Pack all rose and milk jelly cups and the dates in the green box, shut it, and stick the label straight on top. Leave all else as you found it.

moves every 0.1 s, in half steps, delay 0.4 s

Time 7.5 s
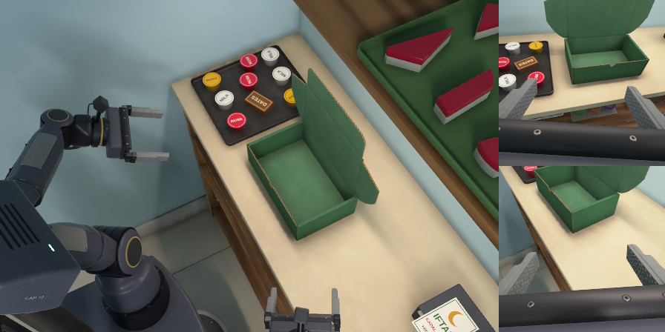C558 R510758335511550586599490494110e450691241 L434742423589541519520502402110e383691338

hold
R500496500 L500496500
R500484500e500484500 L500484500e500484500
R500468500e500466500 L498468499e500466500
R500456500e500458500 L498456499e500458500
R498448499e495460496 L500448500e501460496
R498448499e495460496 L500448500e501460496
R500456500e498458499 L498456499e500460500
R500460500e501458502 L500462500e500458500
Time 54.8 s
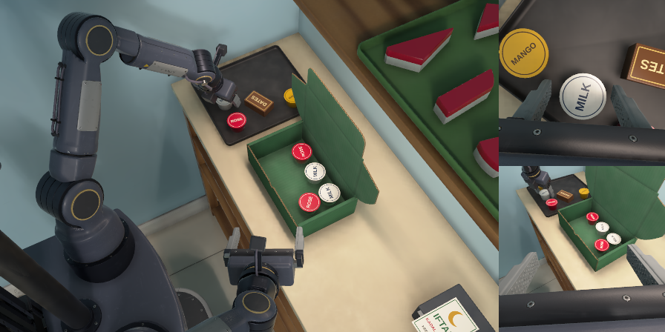C558 R493729355510550586599490494110e433662261 L462793489517593532588500452074e404683442

hold
hold
hold
hold
hold
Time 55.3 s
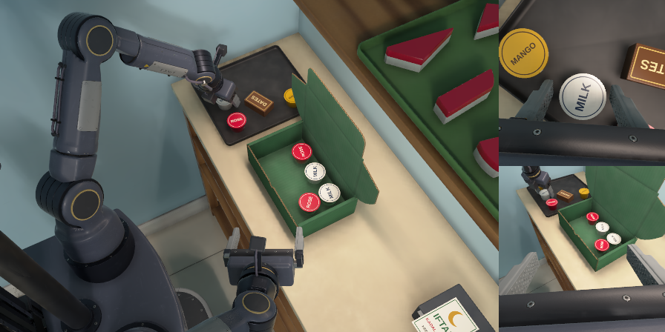C558 R493729355510550586599490494110e433662261 L462793489517593532588500452063e404683442

hold
hold
L499498498
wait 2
L499470498
L499438496
L502410494
L508404488500502500500
L528416462500508500500
L547442435500514500500
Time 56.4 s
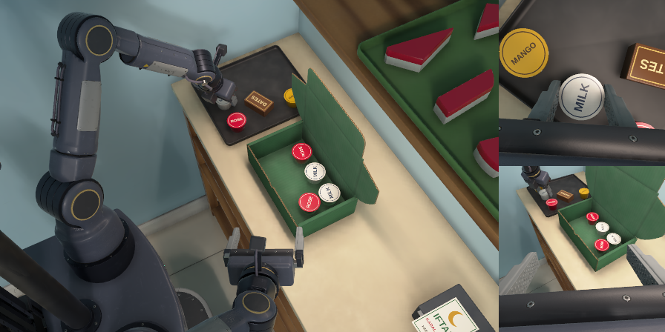C558 R493729355510550586599490494110e433662261 L462792489517593531587500452052e404682442

L559472420500516500500
L565488413500518500500
L567498409500518500500
L567500409500518500500
L567500409498520499500
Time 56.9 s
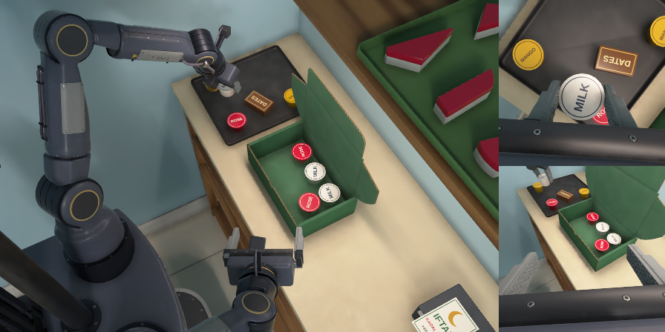C558 R493729355510550586599490494110e433662261 L468770481519593531585500447052e397674434

L564498411498518499500
L564500411501518498500
L563506414501518498500
L556532425500516500500
L545560440500512500500
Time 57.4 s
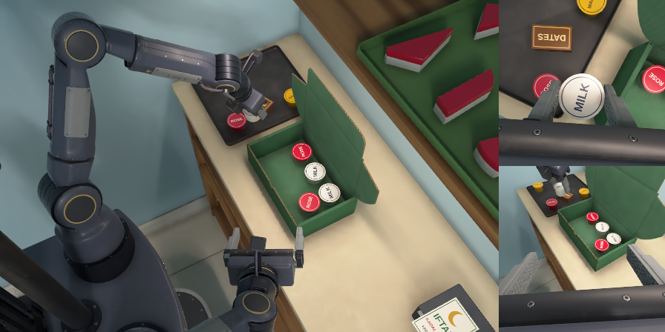C558 R493729355510550586599490494110e433662261 L486769457524593527574500433052e406674431

L522582469
L505590489e551532498
L499576498e540528497
L498550499500502500510e527520500
L498524501
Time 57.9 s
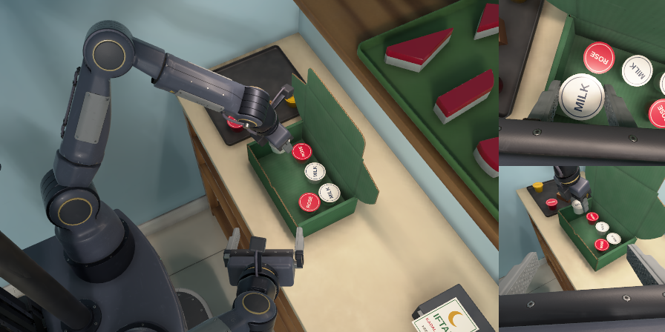C558 R493729355510550586599490494110e433662261 L502777436527593523564500423052e421679428

hold
L498498499
L498498499
hold
hold
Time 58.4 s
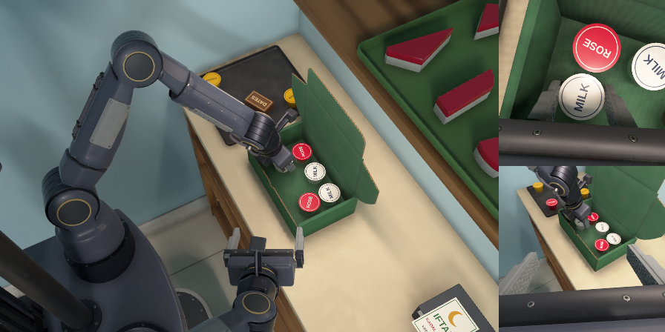C558 R493729355510550586599490494110e433662261 L503794435528593522562500422057e431685428

hold
L498472499
L498442499
L496416499
L493404502500500500512
L475410520
L455430539
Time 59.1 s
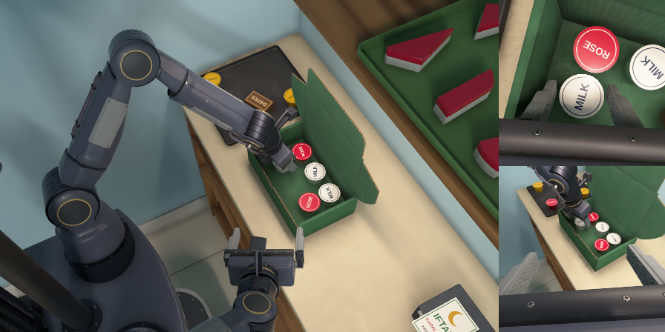C558 R493729355510550586599490494110e433662261 L503790435528593523562500422062e429684428

L435464556
L427496564
L421516568500498500500
L421524568
L427532562
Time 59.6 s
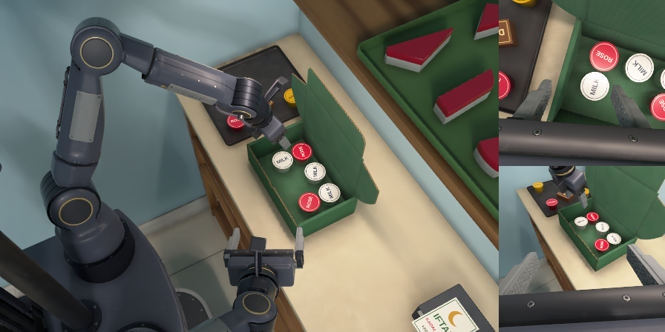C558 R493729355510550586599490494110e433662261 L497769441528593523562500422074e414675428

L432540559
L446538547
L459532534
L476516516
L491504503
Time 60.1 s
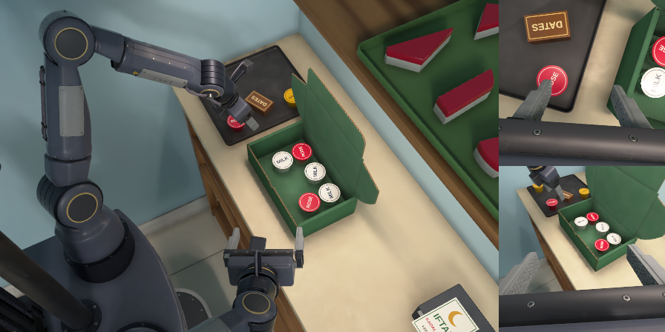C558 R493729355510550586599490494110e433662261 L477775459528593523563500422074e400673431

hold
hold
L503514503
L506530508
L507542511
L507544511
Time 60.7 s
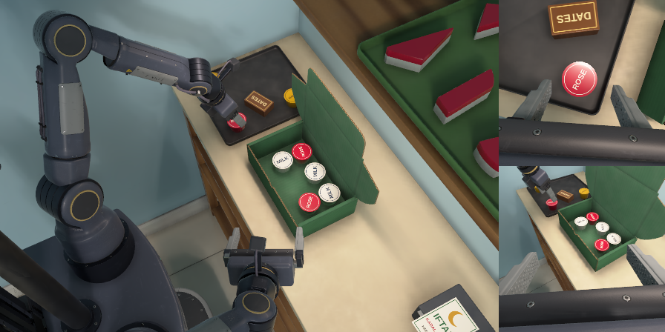C558 R493729355510550586599490494110e433662261 L470780465528593523563500422074e397674434

L505540510
L504530507
L501516502
hold
hold
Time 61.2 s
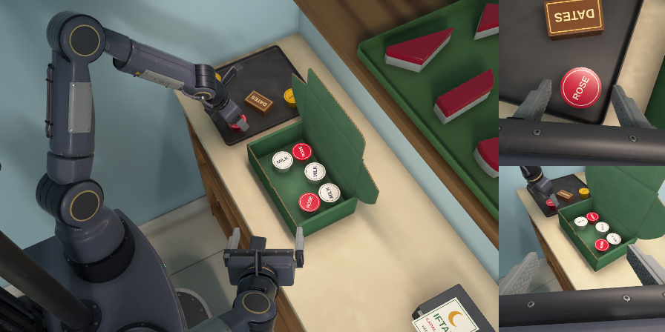C558 R493729355510550586599490494110e433662261 L471789467528593523563500422074e402679438

L498498499500500500476
hold
hold
hold
hold
hold
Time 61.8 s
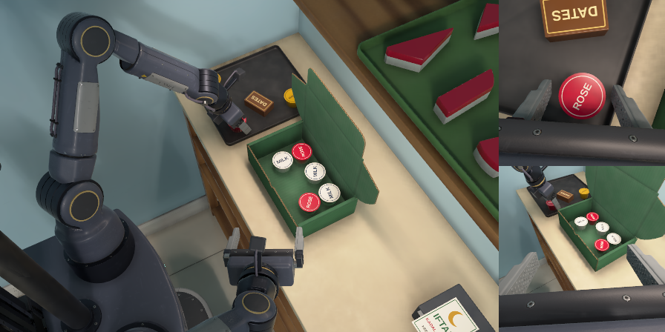C558 R493729355510550586599490494110e433662261 L472793468528593523563500422074e405681440

hold
hold
L499472498
L499442498
L501414496
L505406489
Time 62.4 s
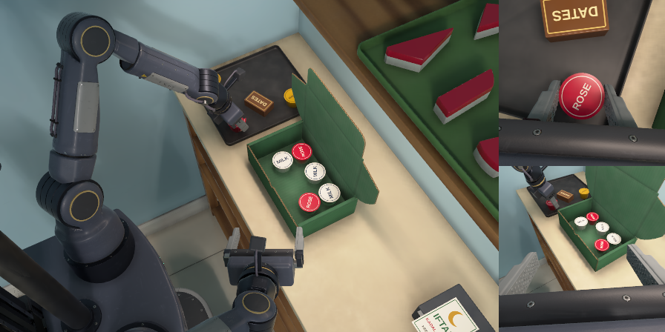C558 R493729355510550586599490494110e433662261 L472793468528593523563500422052e405681440

L524416468500504500500
L544440442500508500500
L560468426500510500500
L564488419500510500500
L565498415500510500500
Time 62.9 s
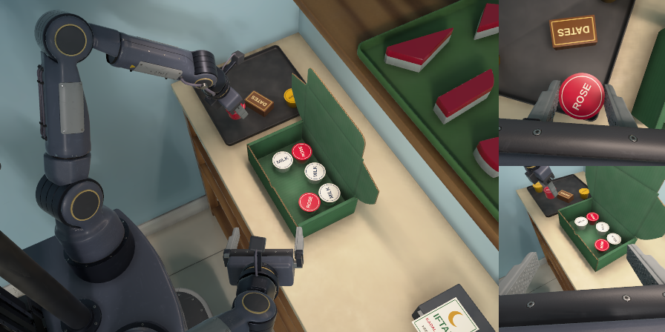C558 R493729355510550586599490494110e433662261 L473775467528593523563500422052e397675435

L565498415500510500500
L565498415501510498500
L564500417501510498500
L565502413498512499500
L564508419500512500500
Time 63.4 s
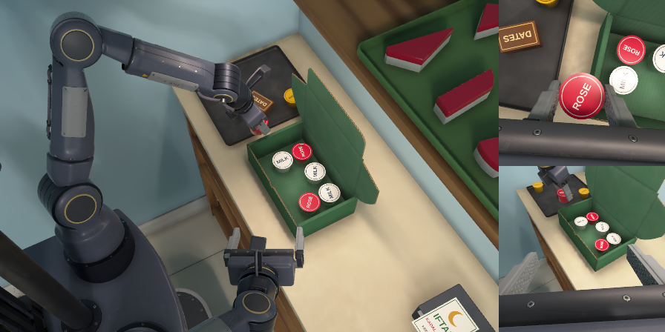C558 R493729355510550586599490494110e433662261 L490769446529593520555500417052e404674431

L552534432500508500500
L538564449500506500500
L521584473
L505590489
L496572499
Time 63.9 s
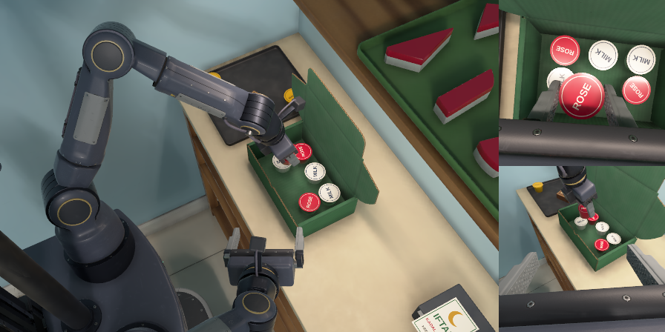C558 R493729355510550586599490494110e433662261 L508771424532593517547500412052e420677427

L496546501501500498510
L498524501
hold
hold
L498500499
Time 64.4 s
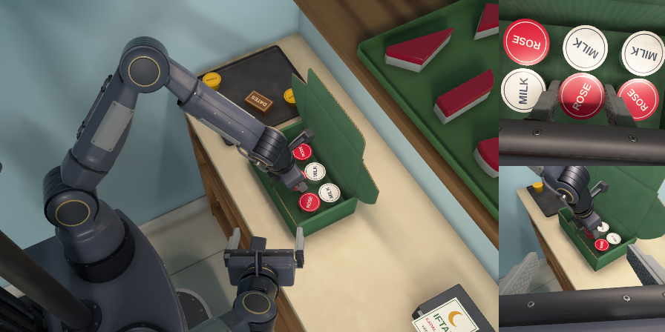C558 R493729355510550586599490494110e433662261 L512792419532593517545500411052e434686426

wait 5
L498498501
hold
hold
hold
L498472499
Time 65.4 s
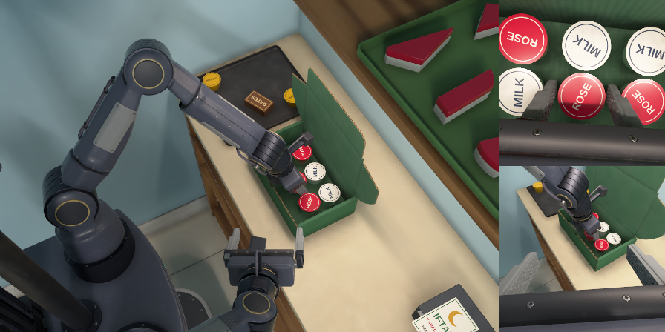C558 R493729355510550586599490494110e433662261 L511794419532593517545500411062e436687425

L498444501
L496420505501500498500
L493410517503496497533
L481422542509490490500
L472446567513486483500
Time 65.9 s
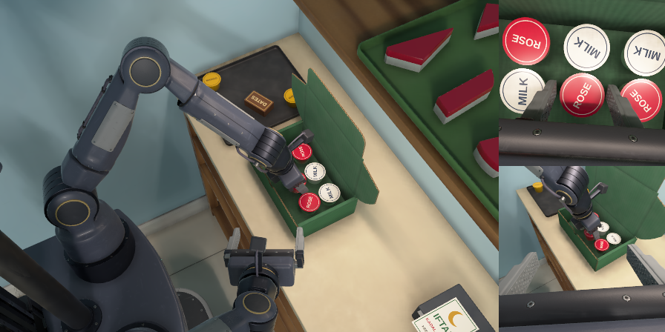C558 R493729355510550586599490494110e433662261 L512790419532593517545500411062e435687426

L463474581516482480500
L462492587517480478500
L462500587517480478500
L461502589519480478500
L461504589519482478500
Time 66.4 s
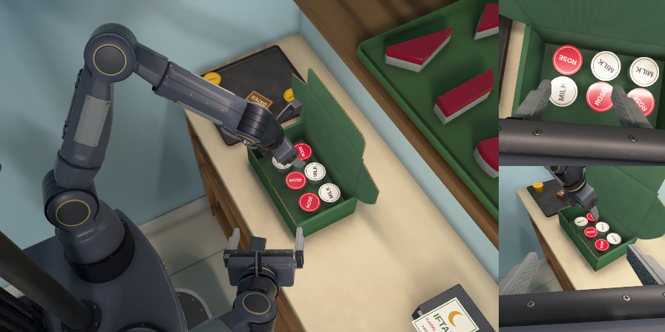C558 R493729355510550586599490494110e433662261 L507771430539588526553502415082e421677425

L458506592519480478500
L456512591516482480500
L456520591514484481500
L459530590513486483500
L463534581510490486500
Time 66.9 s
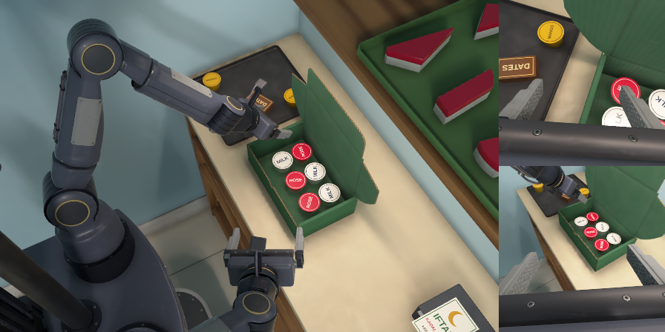C558 R493729355510550586599490494110e433662261 L497772454549573548568503426095e415672423

L467532568507494490500
L476524547506496493500
L487512523
hold
hold
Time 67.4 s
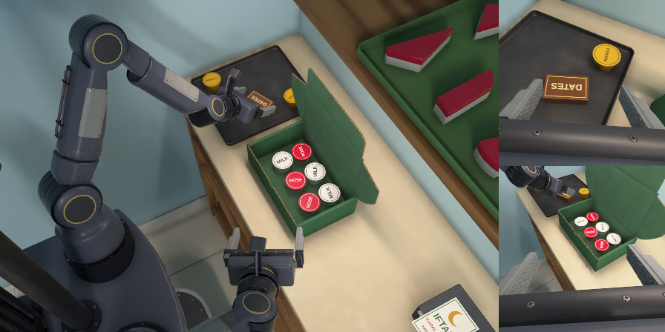C558 R493729355510550586599490494110e433662261 L486780478551559562577500436095e412679434

hold
L498498499
hold
L503510505
L511530514
L516544517
L518546518
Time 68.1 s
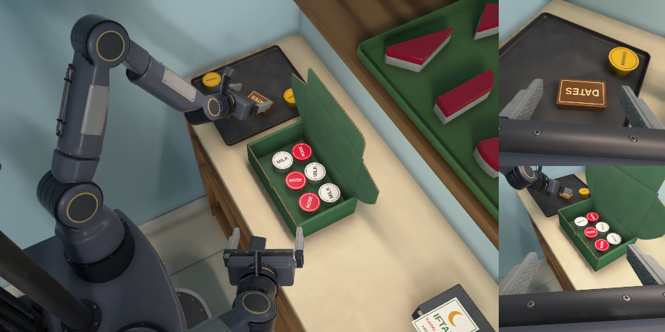C558 R493729355510550586599490494110e433662261 L484782483552557564578500437095e411683439

L512532514
L505514506
hold
hold
L498498499500500500476
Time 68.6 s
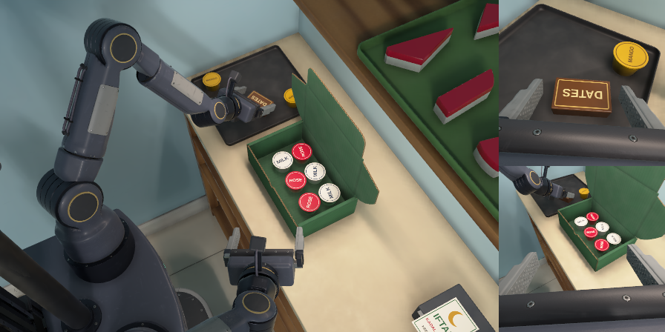C558 R493729355510550586599490494110e433662261 L487791486552557564578500437095e416690444

hold
hold
hold
hold
hold
hold
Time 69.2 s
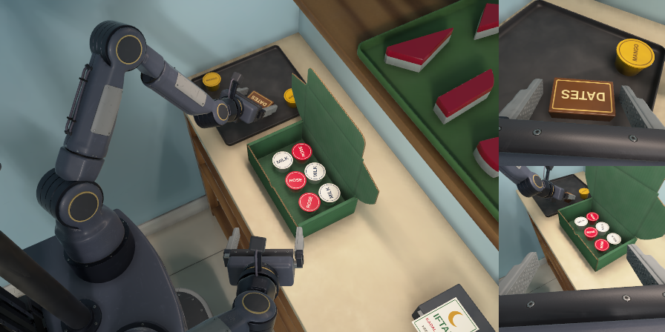C558 R493729355510550586599490494110e433662261 L488793487552557564578500437095e417692445

hold
L499472498
L499442498
L503414490
L508406479500502500500e479434444
L524416453500506500500
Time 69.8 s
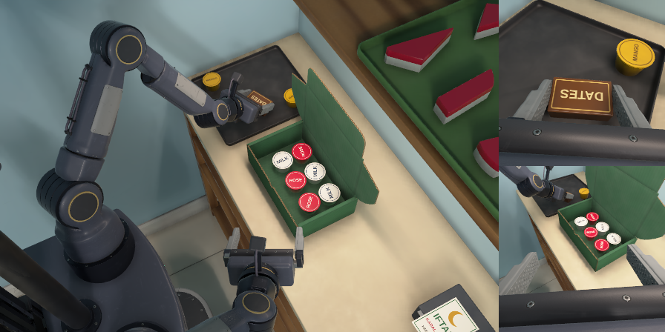C558 R493729355510550586599490494110e433662261 L488792487551557564578500437073e417692445

L538442430500510500500
L548470416500512500500
L550488408500514500500
L552496403500514500500
L551498405500514500500
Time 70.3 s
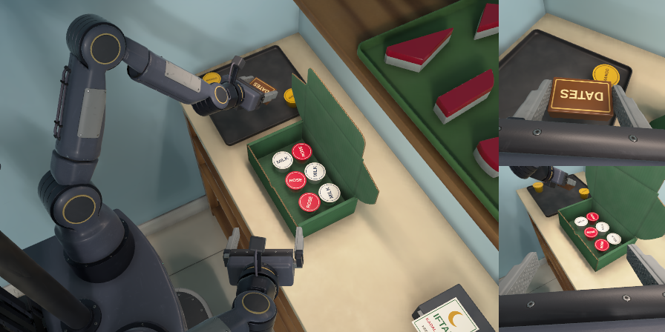C558 R493729355510550586599490494110e433662261 L492771480554557562576500435073e412678433

L551500405500516500500
L551500407501514498500
L551506407501514498500
L547516412500514500500
L534544435500510500500
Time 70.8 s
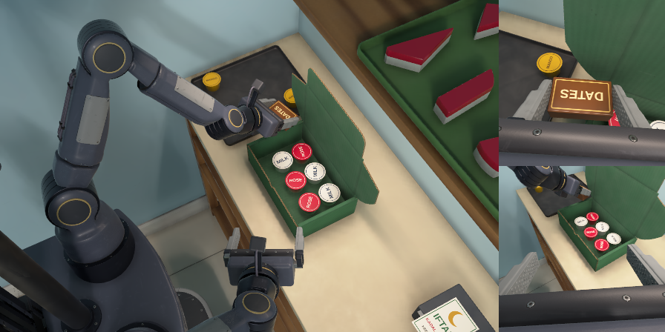C558 R493729355510550586599490494110e433662261 L506769455561558554566500425073e418676426

L520566462500506500500e559544499
L507562483
L500546494500502500510
L498522501
L498506501
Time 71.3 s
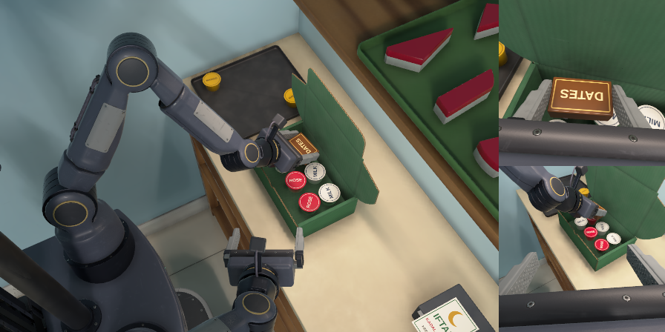C558 R493729355510550586599490494110e433662261 L518776434567557548558500418073e430680422

hold
hold
hold
R519510508498498501460 L498474501498500501500
R541522516496498501460 L495448503497502503460
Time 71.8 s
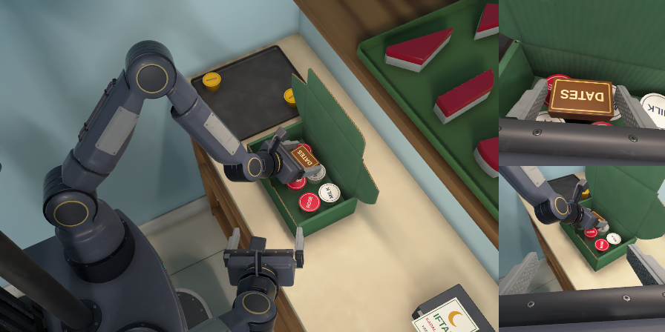C558 R493729355510550586599490494110e433662261 L518785432567557547557500418083e437687423

R560532524493496502460 L492432514496512507460
R571536527491496503460 L486430527495522511460
R579540530491496503460 L480446538495528515464
R575540529491496503464 L478470539495532515500
R570538525491496502500 L480482538496530513500
R564534523493498502500 L481490536497528512500
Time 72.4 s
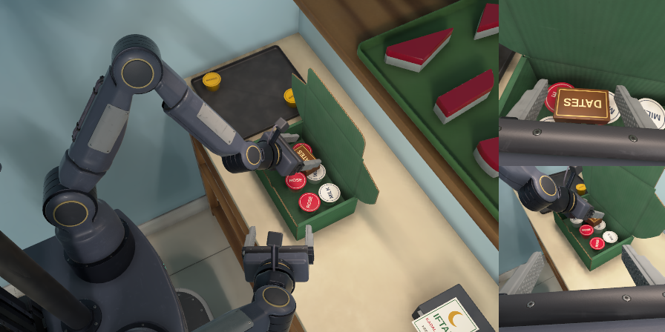C558 R501733358508553584600491497090e444661267 L518776434567560543554500416076e430680422

R564532523493498502500 L484486533498530508500e518484447
R570536525491496502500 L481484536500532508500e515494469
R574540530491496503500 L473488542499532512500e510502495
R580540532491496503500 L472490544499534510500
R580536534491496503500 L475490543500534508500
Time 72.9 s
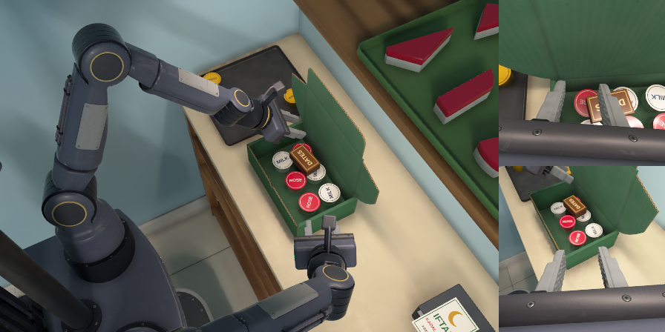C558 R522744366503560580600494501040e467665281 L513768444567571522529502404040e419671416

R579528536491496502500 L474488545501534504500
R571520536493496502500 L477486543499534502500
R554510529493498502500 L477484543500534500500
R534502518496498501500 L477484541499534498500
R514498508 L480484540497534497500
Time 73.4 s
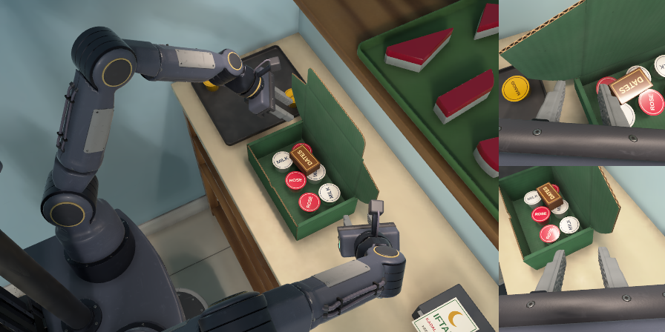C558 R543755374497567574600498506040e485677296 L507764456565576501498503400040e421671416

L487486538497534495500
L496488534497534495500
L505490533495534494500
L519492528495532494500
R498498499 L525494522495530496500
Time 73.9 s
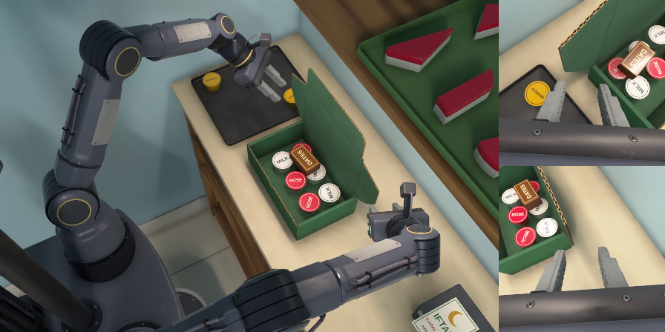C558 R556758381493571570600500509040e494687306 L501760468562576480467502406040e421677427

L525496514495524496500
L519498508497516497500
L510496501
hold
R499498498
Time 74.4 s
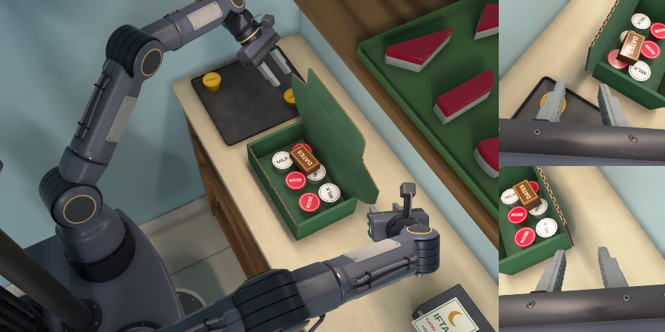C558 R556758381494571570600500509040e494687306 L504758476555572459440501420040e428693439

L499498498
hold
hold
R499498498 L499498496
hold
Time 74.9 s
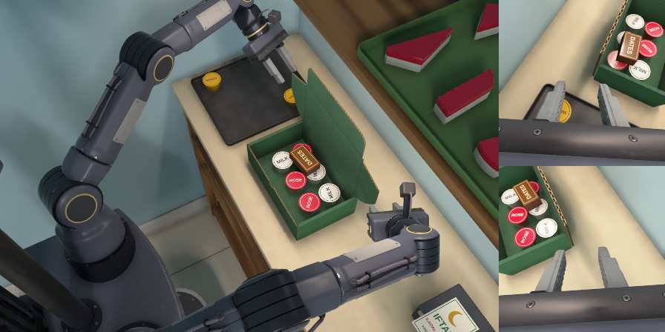C558 R556758381494571570600500509040e494687306 L507758477553571454434500425040e430700442

hold
R499496498
hold
R496498499 L499498496
R487500515500504500500 L507498477500498500500
R477498535500506500500 L517498457500494500500
R475498543500508500500 L522498448500492500500
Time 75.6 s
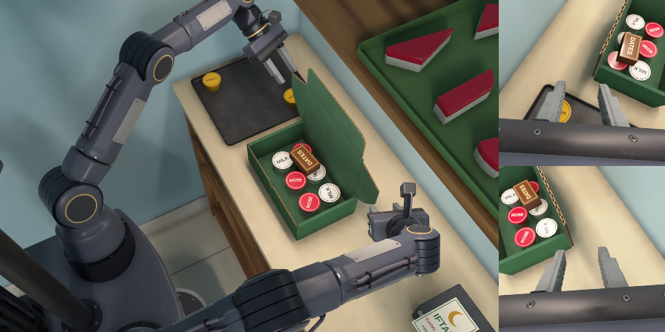C558 R556758381494571570600500509040e494687306 L507758477553571454434500425040e430700442

R476500539500508500460 L521498450500492500460
R482498524 L512498466
R488498505 L500498485
R487498496 L488498490
R479498494 L481498486
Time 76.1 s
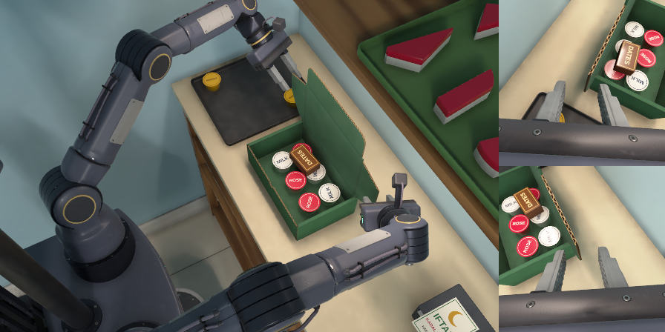C558 R552758387496571571600500505040e492685309 L510758470555571455437500422040e430694438

R475498493 L482498482
R476498495 L484498485
R486498498500508500500 L489498486500494500500
R487498500500516500500 L493498488500486500500
R485498502500524500500 L494496486500476500500
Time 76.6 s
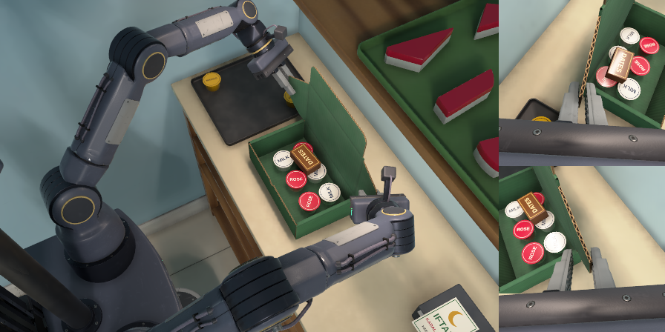C558 R548758390498571571600500503015e490683309 L510758464555571456438500421003e429689435

R483498501500532500500 L492496483500468500500e483460466
R482498503500536500500 L493496481500464500500
R482498503500536500500 L495496482500464500500
R482498505500536500500 L495498482500464500500
R483498508500534500500 L497498482500466500500
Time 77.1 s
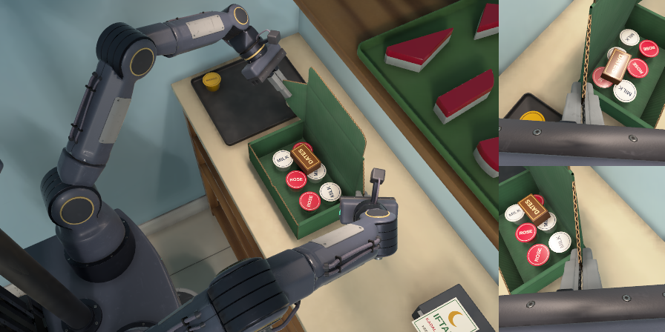C558 R544758389506571571600500492002e485678307 L508758462560571463447500415002e424683431

R483498508500534500500 L497496482500466500500
R485500508500536500500 L499496481500466500500
R485500508500536500500 L499498481500464500500
R486500511500534500500 L499498481500464500500
R486500511500534500500 L501498482500466500500
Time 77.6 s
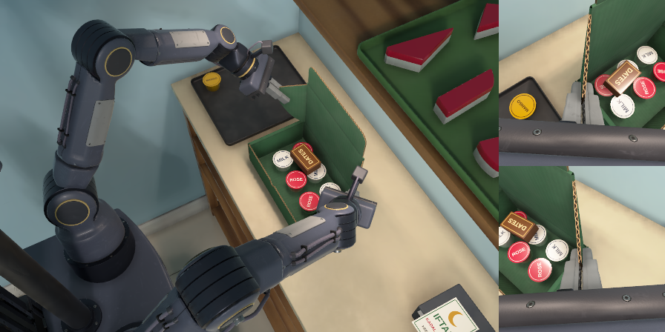C558 R540758390529571565591500459002e475671309 L506758458569570485479500402002e418673422

R486502511500536500500 L501498482500466500500
R486502511501534496500 L501498482501466496500
R485504508504534493500 L499502481502468492500
R488504507504524493500 L495514482502478494500
R491504503504514493500 L492516485501488496500
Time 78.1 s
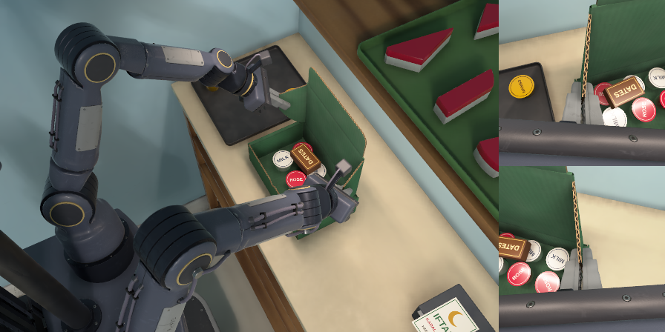C558 R537758392549571551572500431002e459668324 L506758454570570510513500401002e414667414

R491504502504508493500 L493508489502494494500e465526569
R493504502504506493500 L492506493502494494500e474524551
R493504502504506493500 L492506493502492494500
R492504500504508493500 L494504492502492492500
R489510495508508486500e527492485 L490510491506492487500
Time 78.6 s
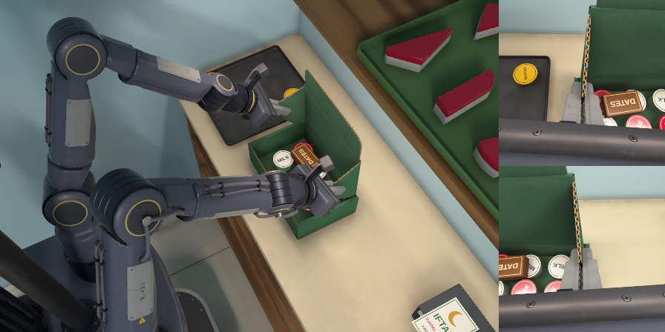C558 R533759394564566539552499415002e441672341 L506759451570566529537501407002e408668421

R484516491513508477500e562486468 L485516487511492476500
R483520489515506471500e566500480 L483520487515494471500
R483522489515504469500e557518504 L481522488515498469500
R482522490515502469500e547532524 L483524489515500469500
R484524491515502469500e540544541 L484524489515500469500
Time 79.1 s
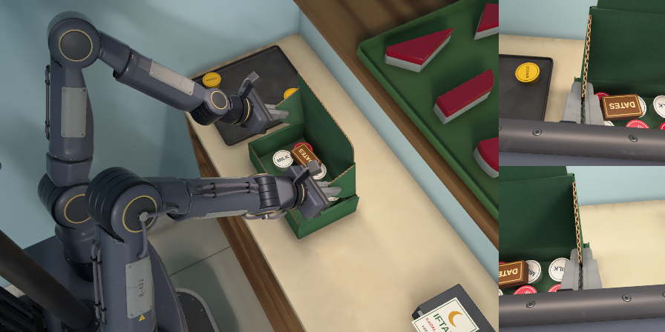C558 R531760394573558537546500411002e441672341 L504760449574557536544500410002e403674432

R486524492515500469500e535556550 L486524490515500469500
R486524492516500467500e548566548 L486526492515500469500
R490522493512500472500e557564534 L490522493514500473500
R493516496511500478518e550556521 L492518493511500478500
R495508496506500487500e536534506 L495510494505500489500
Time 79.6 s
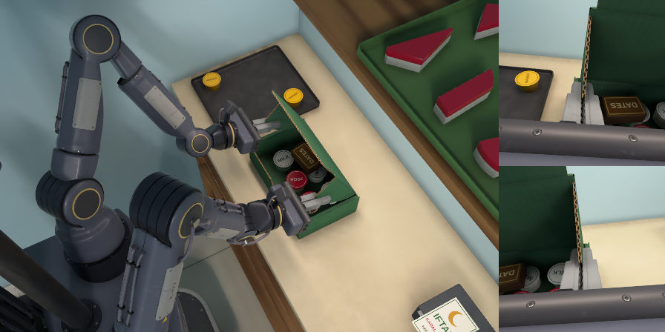C558 R526766392586528542543501410002e456678343 L499766446585528544546500411002e407690447

Re524514497
L499498496500500500500
hold
hold
hold
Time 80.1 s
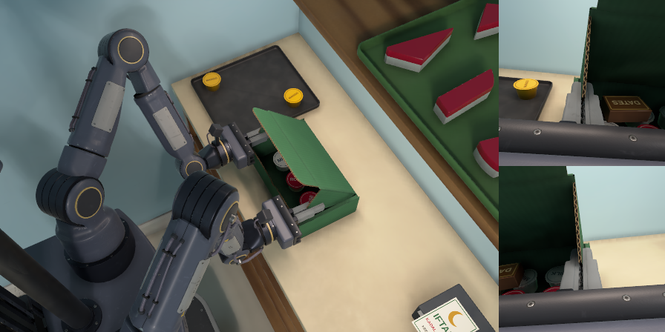C558 R524772391590504544544501410002e468692351 L497772445589503546546499411002e414709456

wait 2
R475496484496498499500e515496486
R450492473490498497500e526492474
R430486462486496498500e526488468
R416480460480494496540e509484476
R421464470475492493540e480462477
